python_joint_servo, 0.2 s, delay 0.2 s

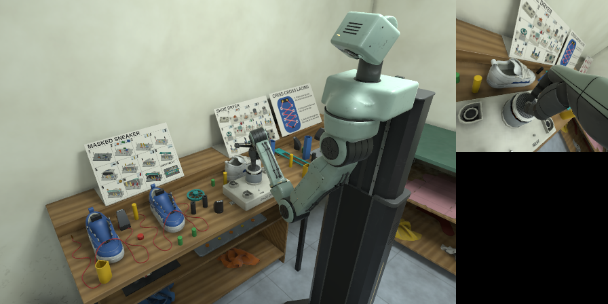R joints 101 22 109 -21 -95 25, -96 -567 155, -4 -4 -100, -71 -70 6, 1, tips 21 41 149, 21 69 151, 8 53 80, -13 51 71. Torso joints 632. Base. Camera 837 419 952, -54 -70 -47, -79 62 -1
arm.servo_j([1.771, 0.376, 1.910, -0.371, -1.666, 0.434])
arm.gripper.move(0.001)
arm.move_thumb(0.021, 0.041, 0.149)
arm.move_index(0.021, 0.069, 0.151)
arm.move_middle(0.008, 0.053, 0.080)
arm.move_ring(-0.013, 0.051, 0.071)
torso.move(0.632)
base.move(0.000, 0.000, 0.000)

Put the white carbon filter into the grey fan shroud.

arm.servo_j([1.789, 0.380, 1.886, -0.326, -1.661, 0.404])
arm.gripper.move(0.000)
arm.move_thumb(0.022, 0.047, 0.148)
arm.move_index(0.022, 0.063, 0.149)
arm.move_middle(0.008, 0.053, 0.081)
